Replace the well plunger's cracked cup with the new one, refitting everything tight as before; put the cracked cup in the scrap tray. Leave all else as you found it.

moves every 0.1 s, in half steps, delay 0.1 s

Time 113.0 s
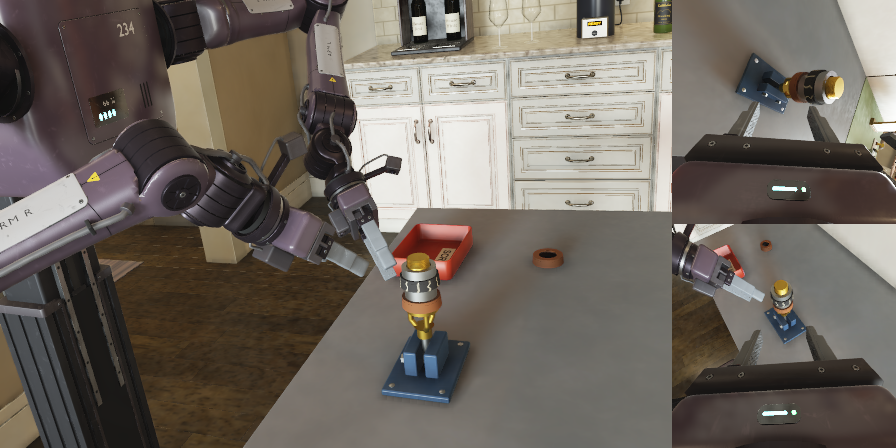C521 R491584445556569546564500423063e393556377 L506607479538569439483440422070e486516585

R559524558496512506500 L515496477506550428500e485562509
R562526562494512506500 L515496477506548424500e486564503
R557526555496512504500 L514494475509542422500e490558495
R549528545498510504500 L512492475508534426500e501546482
R538530532498508504500 L514492469507524446500
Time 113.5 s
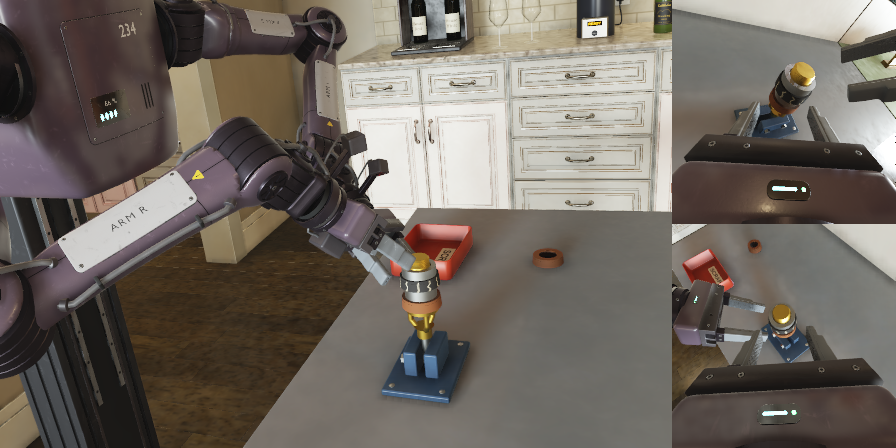C521 R508592461557573538555500417063e413562390 L510606472547544424422481440070e483531585

R531530522498506502500 L518496461504514470500
R523528515 L518496461501506486500
R515522511 L516498469
R506512504 L507498482
hold
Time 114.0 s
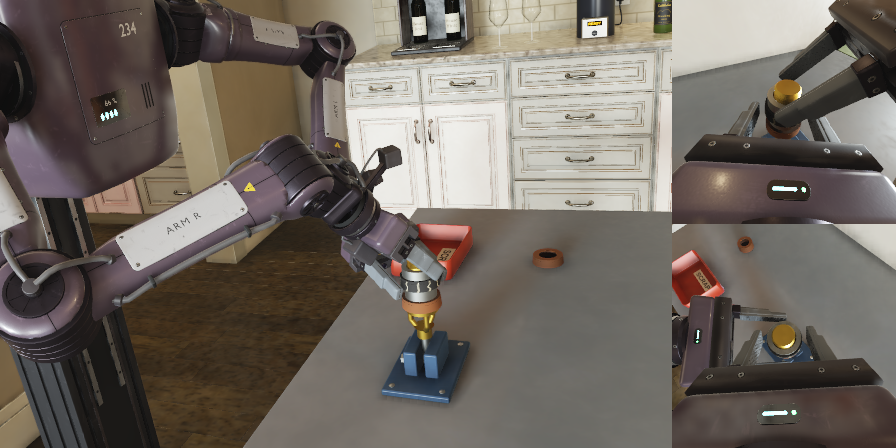C521 R516599466557574535552500415063e418564395 L515606464549536420415500448070e487534579

R496498500
L498498500
hold
hold
R498498498 L498498498
